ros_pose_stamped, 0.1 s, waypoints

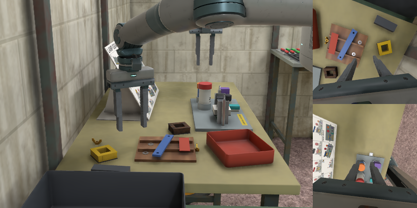R 425 -341 168, 0 0 -100, -100 -1 0, 40. L 676 158 75, 0 0 -100, 89 45 0, 64. Base. Camera 562 1195 454, 4 -96 -29, -100 -4 0
right_pose: {position: {x: 0.4255, y: -0.3407, z: 0.1682}, orientation: {x: 0.710, y: -0.704, z: -0.001, w: 0.001}}
right_gripper: {position: 0.0398}
left_pose: {position: {x: 0.6758, y: 0.1575, z: 0.0751}, orientation: {x: -0.525, y: -0.851, z: 0.000, w: 0.003}}
left_gripper: {position: 0.0640}
base: {forward: 0.0000, left: 0.0000, turn_left: 0.000}

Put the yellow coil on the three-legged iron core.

right_pose: {position: {x: 0.4254, y: -0.3406, z: 0.1689}, orientation: {x: 0.710, y: -0.704, z: -0.001, w: 0.001}}
right_gripper: {position: 0.0389}
left_pose: {position: {x: 0.7107, y: 0.1893, z: 0.0733}, orientation: {x: -0.523, y: -0.852, z: 0.000, w: 0.001}}
left_gripper: {position: 0.0725}
base: {forward: 0.0001, left: 0.0000, turn_left: 0.001}
